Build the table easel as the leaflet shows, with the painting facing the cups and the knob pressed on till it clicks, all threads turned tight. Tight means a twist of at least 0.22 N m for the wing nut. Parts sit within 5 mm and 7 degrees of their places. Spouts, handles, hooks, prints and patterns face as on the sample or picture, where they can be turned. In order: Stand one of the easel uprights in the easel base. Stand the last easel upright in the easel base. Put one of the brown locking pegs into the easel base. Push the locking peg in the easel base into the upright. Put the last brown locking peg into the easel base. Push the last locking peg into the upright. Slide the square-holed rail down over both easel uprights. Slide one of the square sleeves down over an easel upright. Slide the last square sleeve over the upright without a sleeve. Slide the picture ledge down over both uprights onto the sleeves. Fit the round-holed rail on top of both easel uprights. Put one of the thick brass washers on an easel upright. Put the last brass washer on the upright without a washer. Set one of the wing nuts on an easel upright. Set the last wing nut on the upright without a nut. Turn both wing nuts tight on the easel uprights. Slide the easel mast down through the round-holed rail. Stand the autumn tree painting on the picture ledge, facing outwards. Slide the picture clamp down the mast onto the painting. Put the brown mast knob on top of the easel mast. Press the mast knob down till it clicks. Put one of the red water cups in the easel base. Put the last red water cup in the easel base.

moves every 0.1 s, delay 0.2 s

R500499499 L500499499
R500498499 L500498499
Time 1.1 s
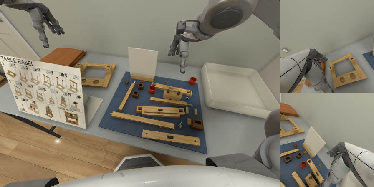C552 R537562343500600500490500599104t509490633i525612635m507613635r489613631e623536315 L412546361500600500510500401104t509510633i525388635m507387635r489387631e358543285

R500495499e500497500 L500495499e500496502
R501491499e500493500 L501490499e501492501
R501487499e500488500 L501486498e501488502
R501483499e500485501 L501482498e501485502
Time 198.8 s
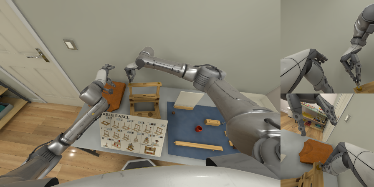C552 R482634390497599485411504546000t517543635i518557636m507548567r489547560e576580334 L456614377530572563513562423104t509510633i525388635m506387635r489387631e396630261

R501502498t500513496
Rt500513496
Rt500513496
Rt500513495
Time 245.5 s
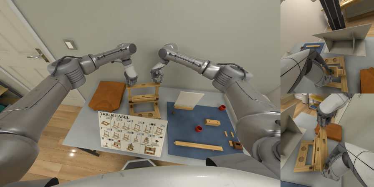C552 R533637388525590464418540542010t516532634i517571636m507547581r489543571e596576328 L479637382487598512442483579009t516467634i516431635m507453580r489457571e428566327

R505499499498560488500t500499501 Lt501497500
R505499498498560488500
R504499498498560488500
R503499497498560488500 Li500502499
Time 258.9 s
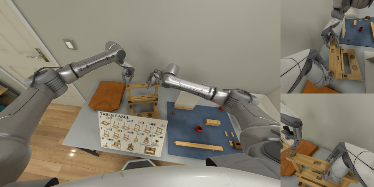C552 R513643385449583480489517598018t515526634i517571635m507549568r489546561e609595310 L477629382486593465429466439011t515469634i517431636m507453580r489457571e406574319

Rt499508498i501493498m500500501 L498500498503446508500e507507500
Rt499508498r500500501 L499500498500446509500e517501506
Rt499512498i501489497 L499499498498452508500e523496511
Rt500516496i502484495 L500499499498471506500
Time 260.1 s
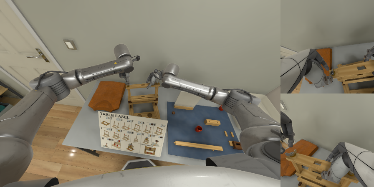C552 R513644385449583480489517598017t515527634i517571635m507549568r489546561e609595310 L476630382515594469541465416011t515469634i517431636m507453580r489457571e409578319

Rt498510498i501490498 L499505502
Rt499510498 L500508500
Rt499510498 L500510498
Rt498508498i501492498 L499512496
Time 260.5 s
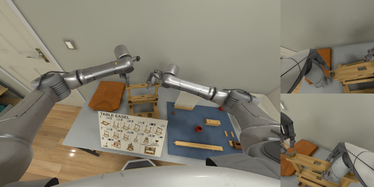C552 R513644385449583480489517598018t515526634i517572635m507549568r489546561e609595310 L476631383515594469541465416011t515469634i517431636m507453580r489457571e409578319

Rt498506499i501494499m500500501 L499513496500501499500
Rt498505499i501495499m500499502r500499502 L500510497501515497500
Rt498504499i500496499m500499504r500499503 L501506498502532495500
Rt498504499m500499504r500499504 L500502498503542493500e482495495
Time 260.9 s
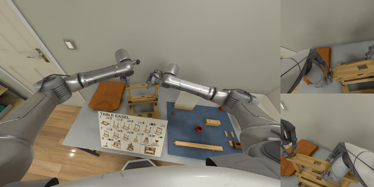C552 R513644385449583480489517598018t514526634i517572636m507548569r489546561e609595310 L477637382514594468533465412011t515469634i517431636m507453580r489457571e408581318

Rt499504499m500500504r500499503 L500500498504544492500
Rt499507499i501494499 L500498499504545491500t500499500
Rt499511498i502490497m500500499r500500499 L500498498504544491500
Rt499513498i502488497m500500497r500501497 L500498499503530494500
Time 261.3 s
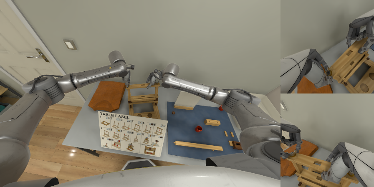C552 R513644385449583480489517598018t514525634i516572636m507548573r489544565e609595310 L477638382502594467472469409013t515469634i516428636m507453580r489457571e401579316

Rt499512498i501489497 L499498499501513497500i501506499
Rt499513497i501489497m500501497r500501498 Li501508498
Rt499511497i501490497r499501498 Lt501497499
Rt499509498i501492498m500501498 Lt501495499i502510498
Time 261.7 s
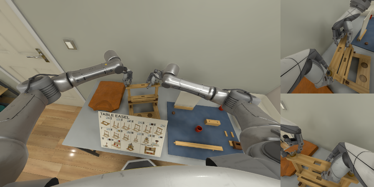C552 R513644385449583480489518598017t514526634i517571635m507548570r489546562e609595310 L477638382498595469447473420016t515471635i515425637m507453580r489457571e400578315

Rt499509498 L499499497505500499500t502486497i503518496m500500498r500500498
Rt499512497i501490497 L499499496511500498500t503474492i505529491m500500496r500500497
Rt499515497i502487497 L498498496510501499500t504464485i506535484r500500497
Rt499515497 Lt503469486i506530485m500500497r500500497
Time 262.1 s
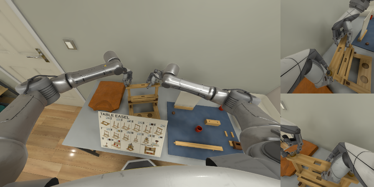C552 R513644385449583480489517598018t514526634i516571635m507549568r488546561e609595310 L477638382499596474448477418009t516467634i517432635m507453579r489457570e399579314

Rt499517496i502485496 Lt502473488i505531485m500500497r500500497
Rt499515496i502487496 L500498500500501499500t502474489i505531485m500500497r500500497
Rt499512497i502489497 L500498499500509498500t502474488i506531485m500500497r500500497
Rt498510498i501491498 L500498498500519496500t502474488m500500497r500499497
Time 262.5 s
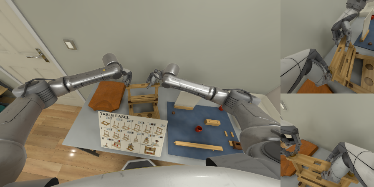C552 R513644385449583480489517598018t515526634i516571635m507549568r488546561e609595310 L477638382500598480447483417000t517460633i518435634m507453574r489457566e396581312

Rt498511498i501490498 L500498498501526495500t502473488m500500497r500499497
Rt498512497i501489497 L500499499501527495500t502474488m500500497r500499497
Rt499511498i502490498 L500499499500527495500t502474488m500500497r500499498
Rt498510498i501492498 L500498498500528495500t502474488m500499498
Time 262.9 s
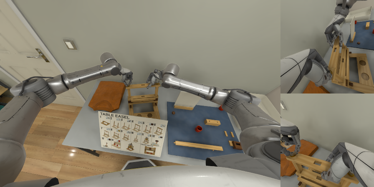C552 R513644385449583480489517598018t514526634i516571635m507549568r488546561e609595310 L477638382499598481422487438000t517460633i517435634m507453570r489455562e396579313

Rt498509498i501493498 L500498498500528495500t502474488m500499498r500498499
Rt498508498i501494498 L500498498500528495500t502474488i506530485
Rt498509498m500500501r500500501 L500498498501528495500t502474488
Rt499513498i501491498 L500498498501528495500t502474488
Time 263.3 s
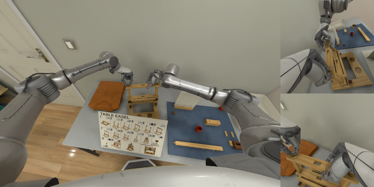C552 R513644385449583480489517598019t514525634i517571635m507549568r488546561e609595310 L477638382499598481404494473000t517460633i517435635m507452568r489453560e401577316

Rt500519496i502486496 L500498498500528496500t502474488
Rt500525493i503480493 L500499498500528496500t501475489
Rt500522494i503482494r500500499 L500499498501528495500t501475489i506531485
Rt499519495i502485495m500500499 L500499498501528496500t501475489
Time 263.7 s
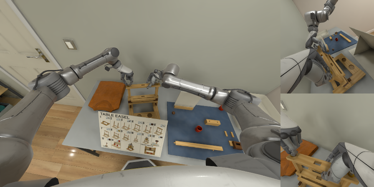C552 R513644385449584480489518598018t514525634i517570635m507549569r488546561e609595310 L477638382499599483400500507000t517460632i517435635m507452568r489453560e408577319

Rt499518496i502486496 L499499497500529496500t501475489
Rt499517496 L499498497500529496500t501475489
Rt499517496i502487497 L500498497500520498500t502473488i507533484
Rt499516496i502488497 L500498496500510500500t502473488
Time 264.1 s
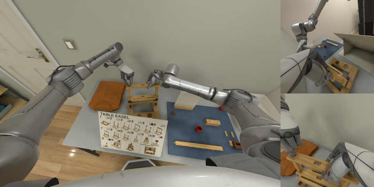C552 R513644385449583479489518598018t514525634i517570635m507549568r488546561e609595310 L477638382500599484410507544000t517460632i517435635m507452568r489453560e423575324

Rt499515496i501489497 Lt501473488
Rt499514497i501491498 Lt501473488
Rt499513497i501492498 Lt501473488i507534483
Rt499511498i501493498 Lt501477491i506530487
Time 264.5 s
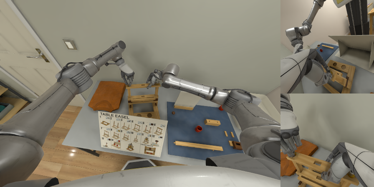C552 R513644385449583480490518598019t514524634i516570635m507549568r488546561e609595310 L477638382500599484416509554000t517460632i517435635m507452568r489453560e433572326

R499499498500501500500t499505499i500497499 L499499497t500490497i502513496
R500499497500502500500t500500499i500501500 L499499498t500500499i500499500
R500499497t500499500 L500499498501500502500t500501500
R499499498 L499499497501496502500
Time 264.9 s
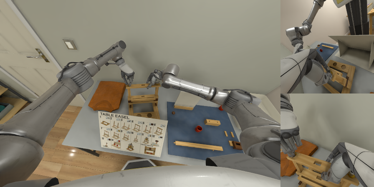C552 R513644385449583480491518598019t514524634i516571635m507549568r488546561e609595310 L477638383500599484416509554001t517460633i517434635m507452567r489453560e434572326

R498495500t500499500i501500500 L498497498500486504500t500501500i500500499e475503496
R498491501t500498500i500502500 L498496498500476506500t500502500i500499500
R498491500t499495500i500508500m500499502r500499502 L498496497500480504500t499508500i500494500m500500502r500501502
Rt499497500i499508500m500499506r500499505 L498497497501491501500t498513501i500490500m500501505r500502505
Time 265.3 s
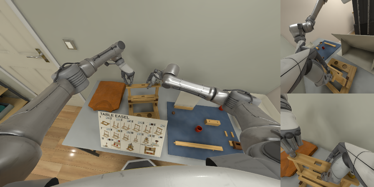C552 R513642385448583480491518598022t514522634i517573635m507549568r488546561e609595310 L477637383497599484407503537005t517462633i516432635m507452567r489453560e424573324

Rt500499500i500506500m500499506r501497507 Lt498514501i500488500r500501506
Rt500501500m500500507r501498507 L500499498500499500500t498513501i500489500m500502508r500501506
Rm500500506r500499505 Lt498512500i500489500m499500507r500501505
Rt500501500m500500505r500500503 Lt498511500i500491500m499500506r500502504
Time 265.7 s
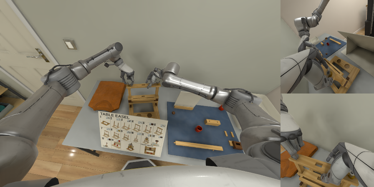C552 R513641385448583480491518598028t514520634i516580635m507547575r489543568e609595310 L477637383497599484404502529025t514477634i516419635m507453574r489455567e419574323

Rr500500502 Li500495500m500499503r500501503
L498499498
Rm500500501 Lm500500501
R500495500501499500500t501503500i500498500 L500496499501498502500
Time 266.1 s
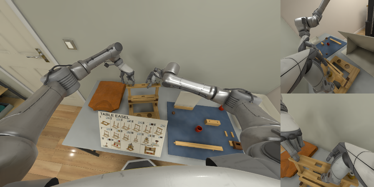C552 R513641385448583480491518598027t514520634i516581635m507547579r489543571e610595310 L477637383497599484404502529040t512488634i516411635m507453580r489457571e419574323

R501485502502496499500t501506500i500495500 L501488500501492507500
R503478503505488497500t502509500i500491500 L501480501501485510500e489484502
R507477504510474493500t502509500i500490500 L503478502501481510500
R510479504512462490500t500506499i500494499m500500499r500500499 L505482502500474507500
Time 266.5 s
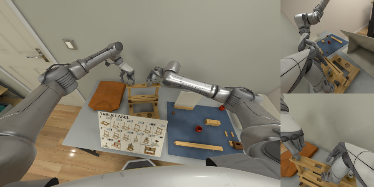C552 R514636386452585479484514598019t515526634i517576635m507547580r489543571e611590312 L477633383491598484402494518040t512488634i516411635m506453580r489457571e416571323

R513480505512454488500t500498500i499500500m499500500r500500501 L510489502499464503500
R514482505511451488500t500500501i500499500r500500501 L512495502498455500500
R515486504509449489500t500502500i500497500r500500501 L513497501497451499500
R517490502508448491500t502518495i503483495m500500498r500500497 L513499500496451496500
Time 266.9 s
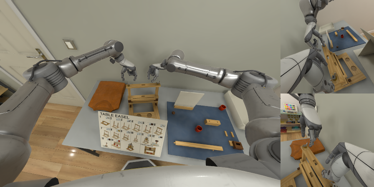C552 R521630388481595474431506572014t515529634i516571635m507547580r489543572e610572321 L481628385493597478406486469040t512488634i516411635m506453580r489457571e407568321

R520495501506447494500t500502500i499500500m500500501r500500499 L512504499495451492500
R519499499505447497500t500506499i500496499m501500500r500500499 L511509498493452489500
R514500498504447500500t498492503i498508503m500500501r500500501 L511513497491453486500
R509501498503447502500t499496501r500500501 L510515497489455485500
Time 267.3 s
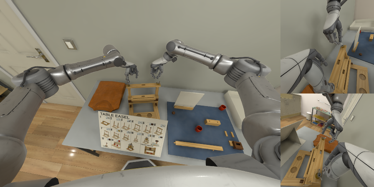C552 R529628390506598479402509516001t517538633i517563634m507547580r489543570e603568327 L487628385515595473441487421040t512488634i516411635m506453580r489457571e400571318

R503501497503448504500t499495501 L508517496487460486500e505536486
R500501496503448506500 L506516496488469489500
R500501496503449507500 L504513497493483493500
R501501495503448507500e461496510 L503509497498493497500
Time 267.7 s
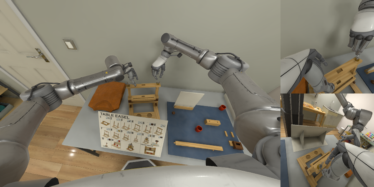C552 R533629390511599493417506444009t516533634i516568636m507547580r489543571e589568333 L493634384549584477493478403040t512488634i516411635m506453580r489457571e399586311

R501501495504448507500e469485510
R501500496504453506500e476479509 L500501498
R502499497503463505500e483485506 L499499498500500500500
R501500498502475504500e487492504
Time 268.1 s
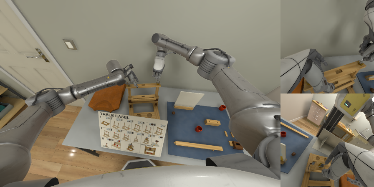C552 R533630389499600505484505401009t516532634i516568636m507547580r489543571e575562338 L494638384555581480503474403040t512488634i516411635m506453580r489457571e400592308

R501500498501488502500
hold
hold
hold
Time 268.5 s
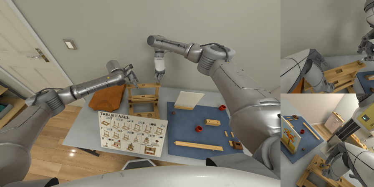C552 R533630389494600506507506400009t516532634i516568636m507547580r489543571e574560339 L494638384555581480503474403040t512488634i516411635m506453580r489457571e400592308

hold
hold
hold
R500499497
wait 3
R500503495 L501504499500501500500t500499500i500503500
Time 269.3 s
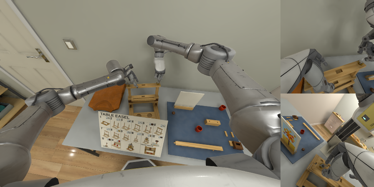C552 R533630389494600506507506400009t516532634i516568636m507547580r489543571e575560339 L494638384555581480503474403040t512488634i516411635m506453580r489457571e400592308

R501507491500501500500 L502508499500502500500t501495500i500507500
R501511492 L502510498t501492500i500510500
R501512494500501500500 L501509497t502490500i500511500
R500513495 L500508497t501492500i500510500
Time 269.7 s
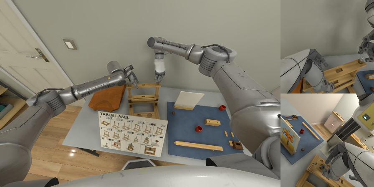C552 R534632387494600506506506400009t516532634i516568636m507547580r489543571e576561338 L494640384554581479501474403035t513486634i516416635m506453580r489457571e401593308

R499511496500503500500 L500506498t501493500i500504500
R499507498496519497500 Lt501497500
R499503499492537494500e488505501 Lt500495499i501509498m500500499r500500499
R499501499493546493500 L500499498t501483496i503522494m500500497r500500497
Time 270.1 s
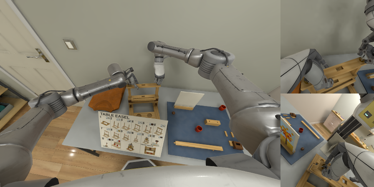C552 R533637386495600505501505400009t516532634i516568636m507547580r489543571e577564338 L494644384554581478501474403021t514476634i517425635m507453580r489457571e401595307

R499499499496547492500 Lt503471490i505532488m500500496
R500499498498547492500e527498494 L500498496t503468489i505532487r500500497
R500499498499547492500i500501500 L501497495t503467489i500532487m500500497r500500497
R500499499499548492500t500501500 L501497494t504468489i497532486m500500497r500500497
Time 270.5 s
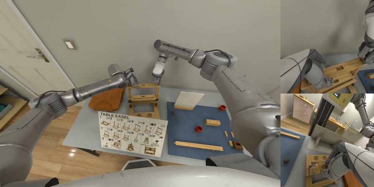C552 R533638386507600495440500420010t515532634i517568636m507547580r489543571e579565337 L494644383554581479501474404016t515474633i526430635m507453577r489456568e401595307

R500499499499548492500 Lt504468489i502531487m500500497r500500497
R499499499499548492500e530490489 L500499495t503474491i502528489m500500497r500499497
R500499499499548492500 L499499494t503480494i502522493m500500497r500499497
R500499499499548492500t500502499e523483490 Lt502485496i499518495m500500497r500499497
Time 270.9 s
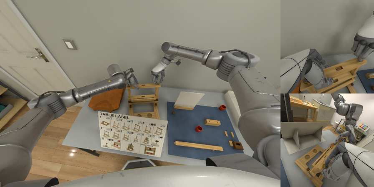C552 R533638386514598484402512486010t515532635i517569636m507547580r489543571e597561331 L494643382554581479501475403016t515473634i519429635m507453573r489456564e400595306

R501499499499548492500i499500499 Lt502488497i500515496m500500497
R501500500499548492500 Lt502492498i501512497m500499498r500499498
R501500500499548492500i499498499 Lt501494499i501510498m500499498
R501499500499548491500t500505499i500495499e503489499 Li501511497m500498499r500498499
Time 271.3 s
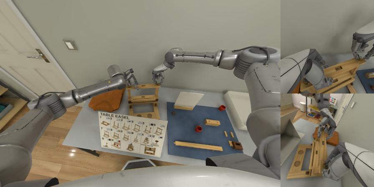C552 R533639386510595472417524551010t516533634i517570635m507547580r489543571e606554328 L494644382554581479501475403017t515473634i516427635m507453569r489455561e400596306

R502499499499549491500t501514496i501486496m500500497r500500497 Lt502489498i502516496
R502499499499549490500t502524492i503477492 Lt502487497i502517495
R502499499499549490500t502522492i504477491m500500496r500500497e488503507 Lt502485496i502518495
R501499499499549491500t501517494i503482493m500500497r500500497 Lt502485496
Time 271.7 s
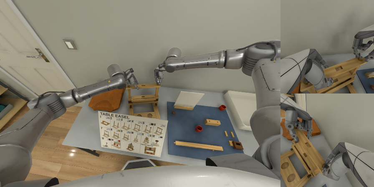C552 R533638386501594465465533588003t517538633i517566634m507547578r489543570e607550327 L495643382555581479501474403018t515474634i516428635m507451568r489453560e400595307

R501499498498549491500t500512496i501490497m500500497r500500497e476502513 Lt502485496i503517495
R501499499498549491500t500509498i500495499m500500497r500500497 Lt502485496i503518495
R500499499498546491500t500504499i500500501m500500497r500501497 L499500499
R500499498498529494500t500502499i499503501m500500497r500501497 L499500500t502484496i503519494
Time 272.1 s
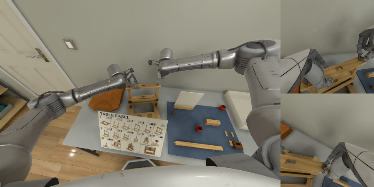C552 R534639386487594467543535583002t516536634i518562634m507547574r489543565e599552331 L495644381554581479501474403018t515473634i516428635m507451568r489453560e400596306

R499499498499511497500t501505499i499501501 L499500501t502484496
Ri499501500r500501500 L499500502t502483496
R500500499t501504499m500500502r500500502 L499500502t502481495i502520494
Ri499502500m500500503r500500503 Lt503478494i503521493
